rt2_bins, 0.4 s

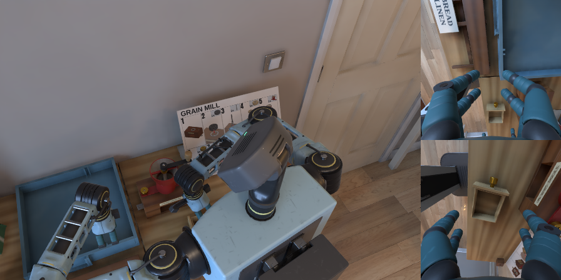R 301 7 143, -1 -17 -99, 100 0 -1, 106, tips 19 -61 131, 19 61 131, -19 60 131, -19 -60 131. L 350 304 209, 0 0 -100, 96 -28 0, 36, tips 19 27 131, 19 -26 131, -19 -26 131, -19 26 131. Base. Camera -231 340 1274, 52 -36 -77, -55 -83 2

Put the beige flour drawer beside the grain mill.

0 122 127 97 124 127 88 13 128 128 128 128 128 128 128 128 128 128 128 128 128 128 128 128 128 128 171 128 128 128 128 128 128 128 128 128 128 128 128 128 128 128
